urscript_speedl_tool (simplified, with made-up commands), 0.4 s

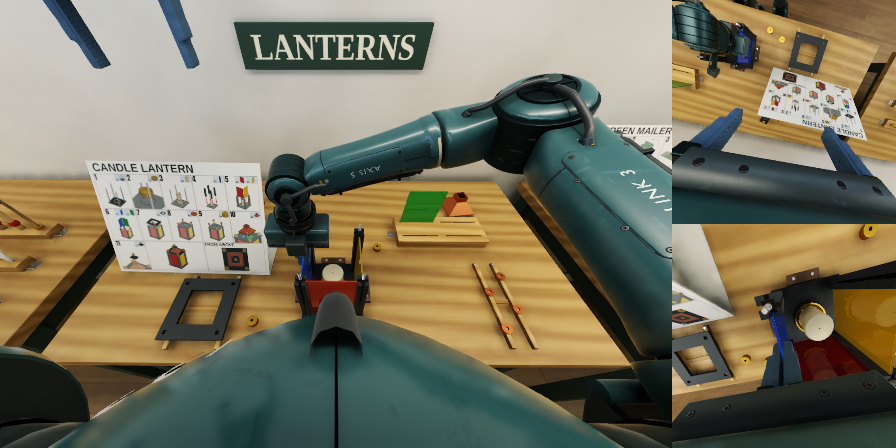R -68 411 263, 0 100 1, 100 0 -1, 2. L -250 73 354, 0 100 0, -100 0 0, 110. Base. Head 0 49. Camera 566, 0 75 66, 100 0 0

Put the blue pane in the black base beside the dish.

right: speedl(in_tool([0.001, 0.000, 0.001, 0.00, 0.00, 0.00]), a=5)
right: rq_move(194)
left: speedl(in_tool([0.000, 0.000, 0.000, 0.00, 0.00, 0.00]), a=5)
left: rq_move(0)
set_base([0.000, 0.000, 0.000])
set_head([0.00, 0.00])
